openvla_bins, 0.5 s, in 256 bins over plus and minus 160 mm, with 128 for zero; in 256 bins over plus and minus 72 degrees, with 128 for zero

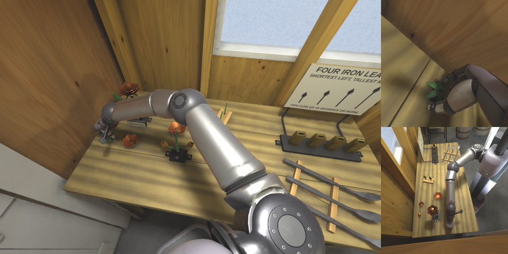R -355 42 687, -1 61 79, -93 -29 22, 34, tips 13 7 105, 12 71 106, 5 37 63, -9 34 56. Base. Head -31 53. Camera 1443, 0 -61 -80

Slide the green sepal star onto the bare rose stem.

128 128 127 128 128 128 24 129 137 127 129 119 126 128 128 125 128 128 125 128 128 128 128 128
